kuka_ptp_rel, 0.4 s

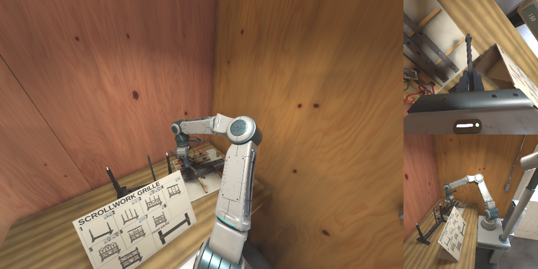R joints 61 48 68 97 -43 83 -29, 505 -154 233, -24 1 -97, -71 68 18, 11. Torso joints 597. Base. Camera -3 99 790, 69 -48 -54, -57 -82 0

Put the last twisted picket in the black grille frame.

PTP_REL {A1 0.04, A2 -4.82, A3 4.73, A4 0.00, A5 7.95, A6 -8.83, A7 11.78}
GRIP(0.0)
